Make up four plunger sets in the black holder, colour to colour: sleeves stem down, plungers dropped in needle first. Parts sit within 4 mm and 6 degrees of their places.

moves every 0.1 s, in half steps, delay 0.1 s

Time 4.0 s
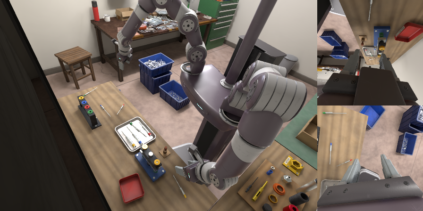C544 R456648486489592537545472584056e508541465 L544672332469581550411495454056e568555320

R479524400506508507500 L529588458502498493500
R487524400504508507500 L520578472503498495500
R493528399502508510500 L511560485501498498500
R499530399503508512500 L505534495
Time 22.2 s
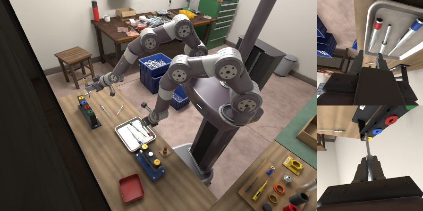C544 R404670451416554511487500401016e497585452 L498703416468586541422501437036e530585389

hold
hold
hold
hold
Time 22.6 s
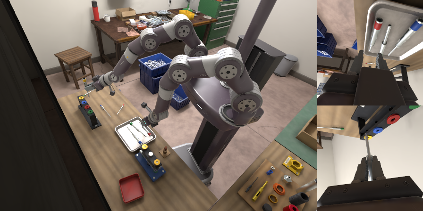C544 R404670451416553509489501401016e497586453 L498703416468586541422501437036e530585389

hold
R503496497 L503498497
hold
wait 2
R474496502500500502500
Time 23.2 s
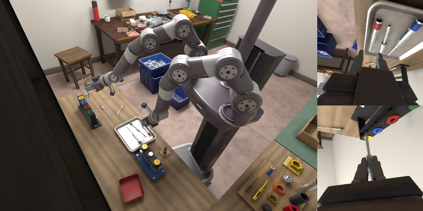C544 R404670451416553509489501401016e497586452 L498703416468586541422501437036e530585389

R446496505
R439500505
R450502504
R469504501
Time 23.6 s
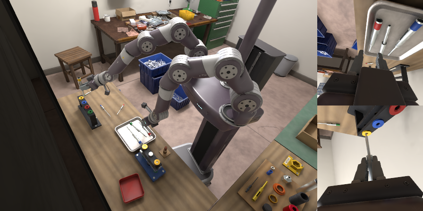C544 R395670452416553510489501401016e492591453 L498703416468586541422501437036e530585389

R488508501
R498510499
R504514499
R504514499
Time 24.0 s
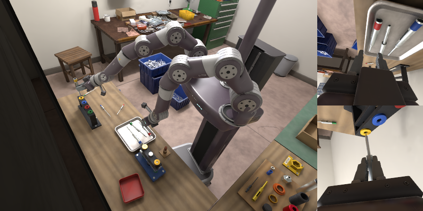C544 R390673452416553510489501401016e490595453 L498703416468586541422501437036e530585389

R502512500
R502504500
R504500499
hold
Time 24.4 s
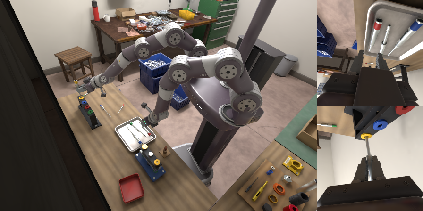C544 R390676452416553510489501401016e490598453 L498703416468586541422501437036e530585389

hold
R504516499
R504536499
R502544500
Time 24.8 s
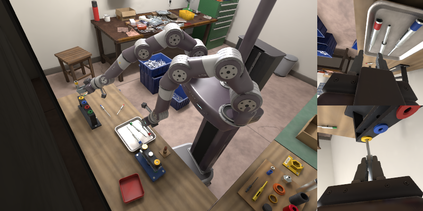C544 R390679452416553510489501401016e490600453 L498703416468586541422501437036e530585389

R504542499
R504532499
R504518499e519546501 Le496500501
R504506499
